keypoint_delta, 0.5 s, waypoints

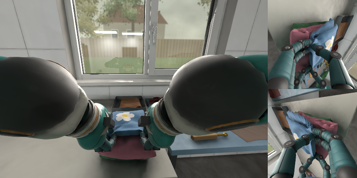R 38 204 237, -15 76 64, 1 65 -76, 0, tips 0 -3 141, 12 7 144, -12 7 145. L -73 206 236, 10 75 65, -2 -65 76, 0, tips 0 5 143, 12 -10 145, -12 -9 145. Base. Head 0 15. Camera 1086, 0 26 97, 100 0 0

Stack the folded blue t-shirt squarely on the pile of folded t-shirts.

R500498498500498502500503495t500516490i500486493m500485493 L500499498500500499500500499t500481489i500517492m500515493 B500500500 E501500
